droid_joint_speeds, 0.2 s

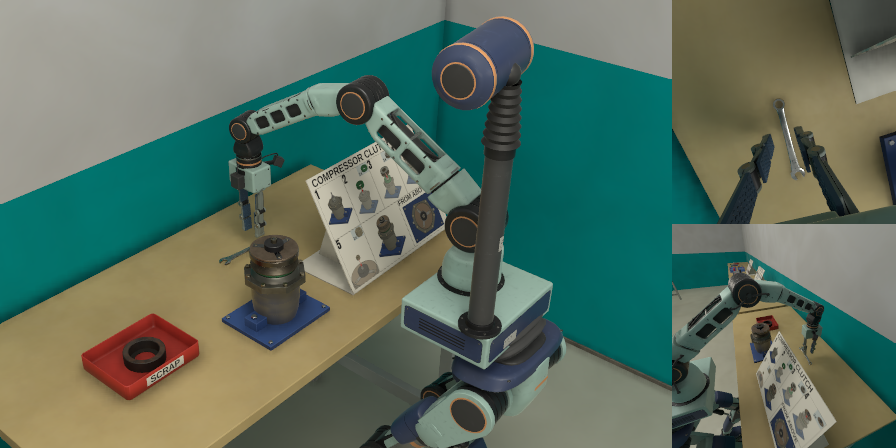R joints -6 50 3 70 -3 61 103, 638 83 67, -1 0 -100, -100 7 1, 36. Torso joints 308. Base. Camera -790 1428 1259, 55 -65 -52, -76 -65 1

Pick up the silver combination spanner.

[0.02, 0.00, 0.01, 0.00, 0.02, -0.01, 0.00, 0.74, 0.000, 0.000, 0.000, 0.00]
